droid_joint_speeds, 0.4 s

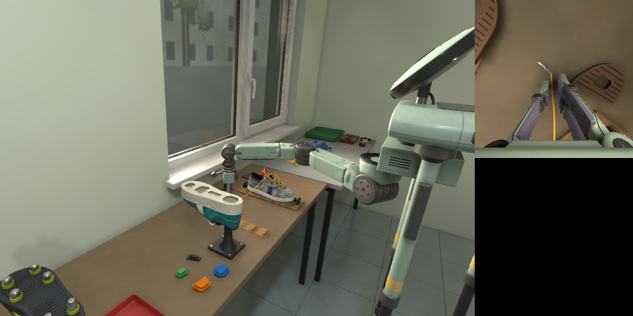R joints 34 93 -97 62 -85 85 -12, 877 -39 778, 0 0 -100, 63 -78 0, 13. Torso joints 619. Base. Camera 159 1002 1439, 51 -79 -33, -83 -55 3

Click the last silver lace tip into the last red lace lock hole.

[0.11, 0.00, 0.00, 0.15, 0.00, -0.02, 0.03, 1.00, 0.000, 0.000, 0.000, 0.000]
